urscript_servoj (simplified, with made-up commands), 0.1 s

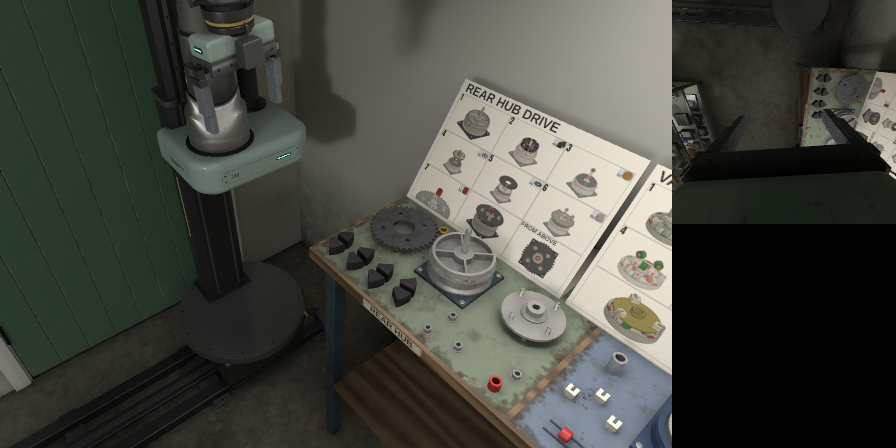R joints 22 3 2 96 2 80 152, 442 -134 1193, 3 3 -100, -13 99 3, 110. Torso joints 510. Base. Camera 1062 -460 1559, -59 48 -65, 62 78 1
servoj([0.3760, 0.0564, 0.0317, 1.6778, 0.0408, 1.3935, 2.6558])
rq_move(0)
set_torso([0.510])
set_base([0.000, 0.000, 0.0000])

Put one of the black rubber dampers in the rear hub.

servoj([0.3773, 0.0613, 0.0305, 1.6741, 0.0416, 1.3942, 2.6535])
set_base([-0.001, 0.038, 0.0005])
